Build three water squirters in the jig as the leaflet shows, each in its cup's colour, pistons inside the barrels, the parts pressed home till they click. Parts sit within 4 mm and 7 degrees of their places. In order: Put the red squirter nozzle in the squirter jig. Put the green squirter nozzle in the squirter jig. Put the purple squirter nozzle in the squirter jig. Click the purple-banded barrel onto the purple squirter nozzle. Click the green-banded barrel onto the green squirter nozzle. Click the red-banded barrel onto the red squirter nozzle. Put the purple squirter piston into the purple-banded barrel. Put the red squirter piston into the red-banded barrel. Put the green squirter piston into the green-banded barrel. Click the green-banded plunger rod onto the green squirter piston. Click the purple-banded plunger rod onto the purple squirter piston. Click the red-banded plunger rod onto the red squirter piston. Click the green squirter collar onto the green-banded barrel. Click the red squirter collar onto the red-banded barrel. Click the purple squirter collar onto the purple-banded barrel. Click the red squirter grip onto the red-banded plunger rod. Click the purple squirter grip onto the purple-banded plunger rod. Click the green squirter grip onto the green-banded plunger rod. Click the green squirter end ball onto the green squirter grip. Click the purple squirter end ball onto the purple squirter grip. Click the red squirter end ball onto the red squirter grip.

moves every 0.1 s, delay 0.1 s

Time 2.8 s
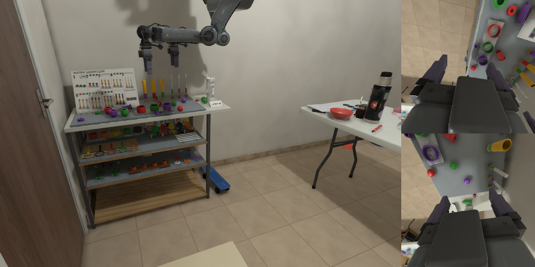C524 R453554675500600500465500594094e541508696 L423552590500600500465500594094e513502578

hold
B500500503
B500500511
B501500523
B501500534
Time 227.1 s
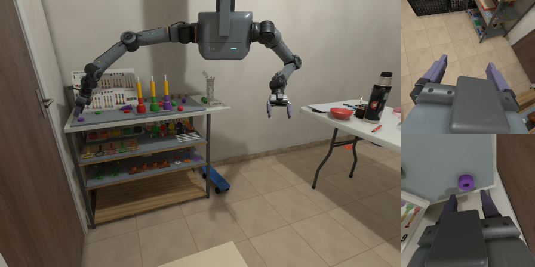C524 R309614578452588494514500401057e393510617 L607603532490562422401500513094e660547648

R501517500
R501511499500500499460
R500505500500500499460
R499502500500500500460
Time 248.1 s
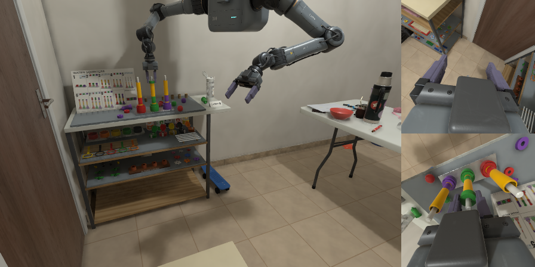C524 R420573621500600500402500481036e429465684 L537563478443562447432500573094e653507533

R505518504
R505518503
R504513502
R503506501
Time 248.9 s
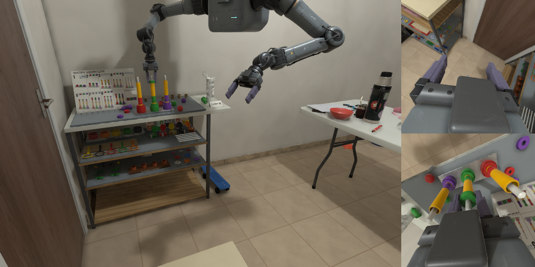C524 R420574621500600500402500481036e430466684 L537563478443562447432500573094e653507533

R499491499
hold
R500498500
hold
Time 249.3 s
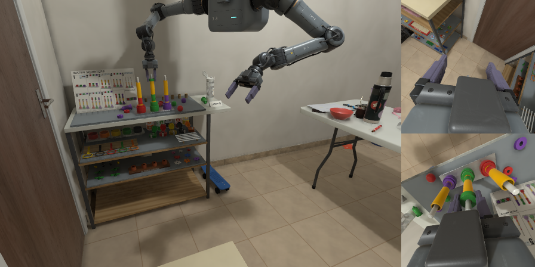C524 R420571621500600500402500481036e430465684 L537563478443562447432500573094e653507533

hold
hold
R500504500
R500508500
R500508500
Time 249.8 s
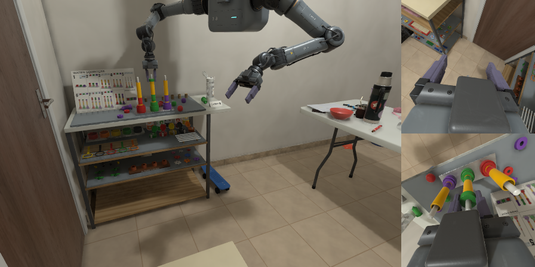C524 R420572621500600500402500481036e430465684 L537563478443562447432500573094e653507533

R500507500500500500518
R500505500
hold
hold
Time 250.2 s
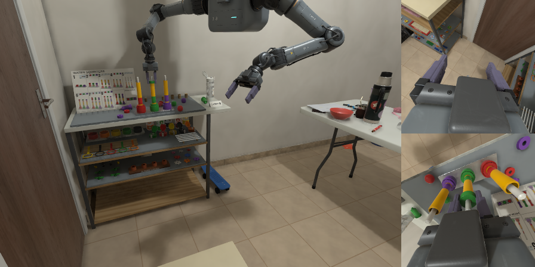C524 R420574621500600500402500481036e429466683 L537563478443562447432500573094e653507533

R500501500
hold
R500500500
hold
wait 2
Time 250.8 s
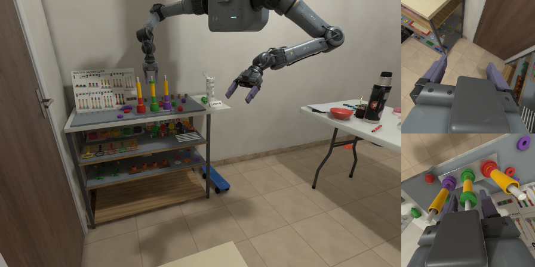C524 R420574621500600500402500481054e429466683 L537563478443562447432500573094e653507533

hold
R500493500
R500484500
R500473500
R499466500500500500503
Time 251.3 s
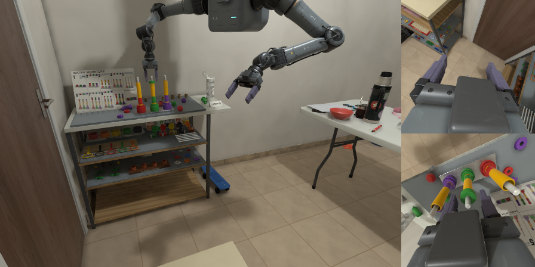C524 R420569621500600500402500481054e430465684 L537563478443562447432500573094e653507533

R493466500500498500500
R485472499500496500500
R470485499500492500500
R457498499501487500500e488497486
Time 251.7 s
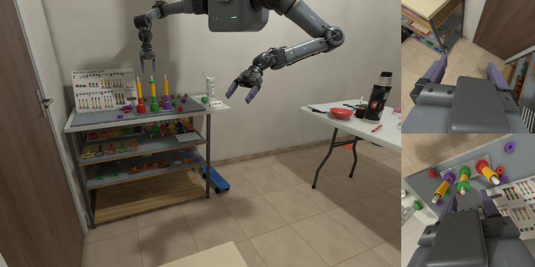C524 R417557621500600499402500478057e432462688 L537563478443562447432500573094e653507533

R449505497501485500500e485497479
R446507497500484500500
R448509498500484500500
R450512498500485501500
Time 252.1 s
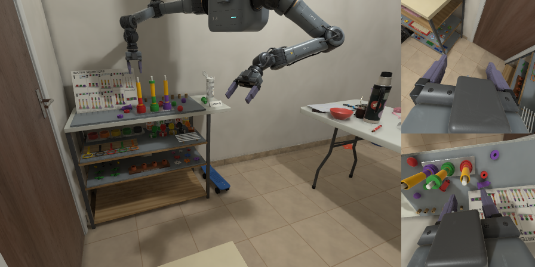C524 R393558619501600500411501455057e426461679 L537563478443562447432500573094e653507533

R456521498500486501500
R466532499500489500500
R479543499500493501500
R488551500
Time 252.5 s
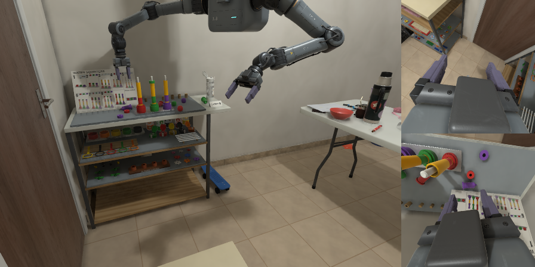C524 R375569617501600500421500439057e421465666 L537563478443562447432500573094e653507533

R494552500e495522476
R498548500
R500535500
R501522501
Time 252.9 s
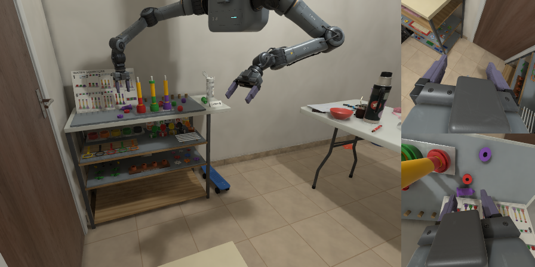C524 R372590617500600500422500438057e419474655 L537563478443562447432500573094e653507533

R500510500
hold
hold
hold
R500502500 L500502500
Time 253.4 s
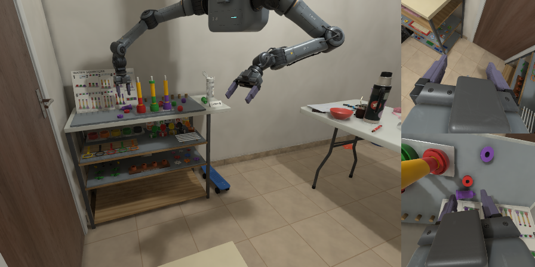C524 R372594617500600500422500438057e419478652 L537563478443562447432500573094e653507533

R500508500e500508498 L500508500e500508500
R500516500e500516498 L500516500e500516500
R500523500e500522498 L500522500e499521501
R500524500e500522497 L500523500e499521502
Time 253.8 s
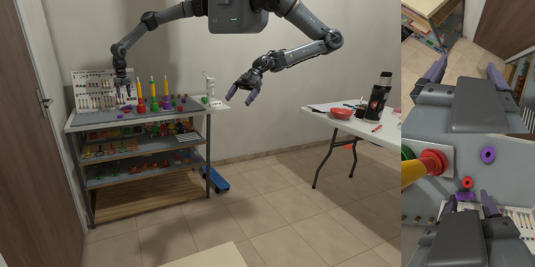C524 R372598617500600500422500438057e419481652 L537567478443562447432500573094e653510533

R500521500e500520498 L500522500e500520501
R500519501e500519500 L500520500e500519500
R500518501e500519500 L500518500e500519500
R500517501e500518500 L500517500e501518500
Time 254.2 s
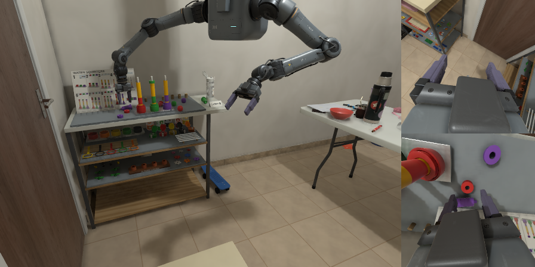C524 R372608617500600500422499438057e419491651 L537577478443562447432500573094e652520534

R500515500e500516501 L500515500e501517499
R500509500e499512503 L500509500e502513498
Le502505498
hold
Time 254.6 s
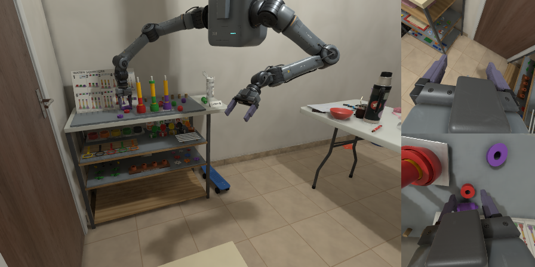C524 R372614617500600500422500438057e419498652 L537583478443562447432500573094e653527533

L500500500
hold
R501501500
R501503500
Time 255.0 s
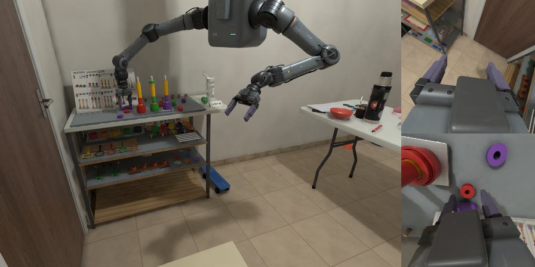C524 R372614617499600500422499438057e419498652 L537583478443562447432500573094e653527533

R500506499500500499500
R500512499
R500518499
R501518500
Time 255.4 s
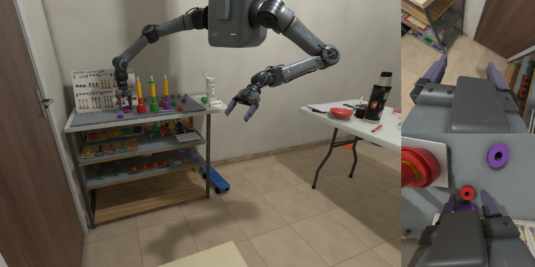C524 R372617617500600500422500438057e419500650 L537583478443562447432500573094e653527533

R500512499500500500460
R500507500500500500460
R500503500500500500460
hold
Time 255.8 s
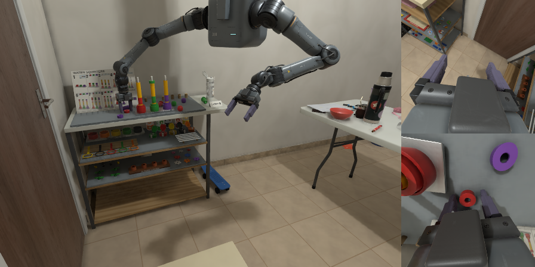C524 R372623617501600500422500438057e420504647 L537583478443562447432500573094e653527533

hold
R500500500500500500460
R500500500500500500463
hold
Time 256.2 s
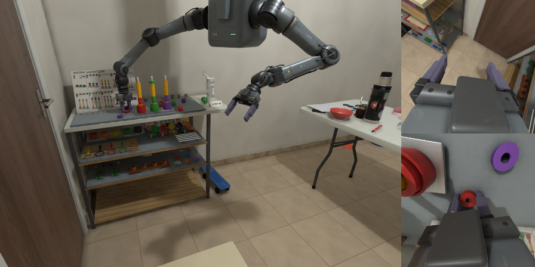C524 R372623617501600500422500438037e420504647 L537583478443562447432500573094e653527533

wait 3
R500493500
R500484500500499500500
R500470500500492500500
R500458498500484500500
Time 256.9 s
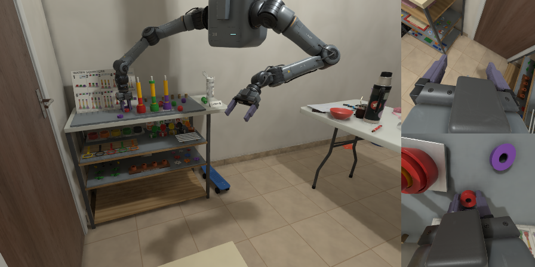C524 R373621617501600500422500438037e420501649 L538583478443562447432500573094e653527533

R501452496500476500500
R503451494501469500500
R504451491501466499500
R506452487500466499500e499473507
